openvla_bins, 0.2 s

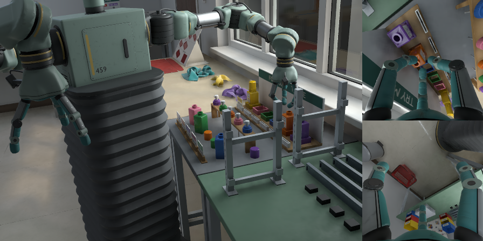R -268 31 761, 9 92 37, 83 -28 48, 142, tips 0 -82 147, 71 41 147, -71 41 147. L 395 -65 1366, 10 92 39, -96 19 -21, 25, tips 0 21 146, 18 -10 146, -18 -10 147. Base. Camera 620, -9 -92 -37

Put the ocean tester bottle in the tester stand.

128 128 128 128 128 128 255 128 128 128 128 128 128 128 128 128 102 130 107 129 137 131 57 128 129 129 128 128 128 128 128 128 128 128 128
